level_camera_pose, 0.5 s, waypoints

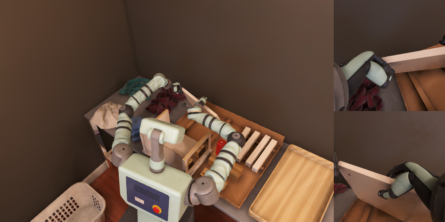R 99 1124 1236, -13 71 70, 75 -38 53, 44, tips 13 11 104, 18 68 105, 4 68 105. L -11 1136 1343, 39 88 -26, -54 -1 -84, 0, tips 18 -37 67, 14 -40 104, 5 -37 62. Base. Camera 1373, -6 69 72, 100 9 0
R525781559487571570575462553044t500500500i500500500m500500500 L497784586539588474446499416000t500500500i500500500m500500500 B500500500

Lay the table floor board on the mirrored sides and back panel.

R525781559487571570575462553029t500507500i500491500m500491500 L498784586539588474446499416000i499500500m499500500
